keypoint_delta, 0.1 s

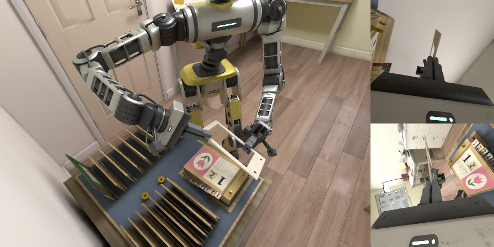R 26 400 344, 86 52 0, -51 84 -19, 4. L 154 481 360, -48 -46 -75, 51 -84 19, 2. Base. Camera 642, -5 71 70, 100 7 0

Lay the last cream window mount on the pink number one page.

R500500499509485505491516499 L500500500498504499502497501 B500500500
